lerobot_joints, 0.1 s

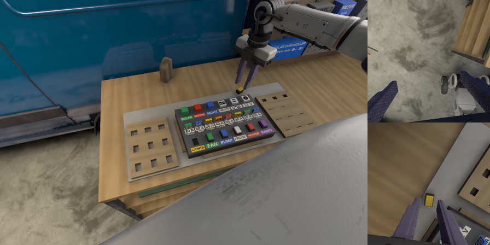R joints 75 66 -78 75 -95 87 -91, 489 -493 60, 0 0 -100, -99 -17 0, 34. L joints 121 79 -92 111 -73 114 -133, 349 400 276, 0 0 -100, 20 -98 0, 128. Torso joints 285. Base. Head -28 53. Camera 135 -34 504, 53 -28 -80, -47 -88 0
{"right_j1.pos": 75.3, "right_j2.pos": 66.0, "right_j3.pos": -77.8, "right_j4.pos": 74.8, "right_j5.pos": -95.5, "right_j6.pos": 87.3, "right_j7.pos": -91.5, "right_grip.pos": 26, "left_j1.pos": 121.0, "left_j2.pos": 79.2, "left_j3.pos": -92.3, "left_j4.pos": 111.1, "left_j5.pos": -73.3, "left_j6.pos": 114.0, "left_j7.pos": -132.9, "left_grip.pos": 100, "t1.pos": 284.9, "forward.pos": 0.0, "left.pos": 0.0, "turn_left.pos": 0.0, "pan.pos": -27.9, "tilt.pos": 53.5}

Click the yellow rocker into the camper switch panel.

{"right_j1.pos": 73.3, "right_j2.pos": 65.7, "right_j3.pos": -78.3, "right_j4.pos": 74.4, "right_j5.pos": -95.7, "right_j6.pos": 84.8, "right_j7.pos": -91.0, "right_grip.pos": 26, "left_j1.pos": 121.0, "left_j2.pos": 79.2, "left_j3.pos": -92.3, "left_j4.pos": 111.1, "left_j5.pos": -73.3, "left_j6.pos": 114.0, "left_j7.pos": -132.9, "left_grip.pos": 100, "t1.pos": 285.1, "forward.pos": 0.0, "left.pos": 0.0, "turn_left.pos": 0.0, "pan.pos": -28.0, "tilt.pos": 53.5}
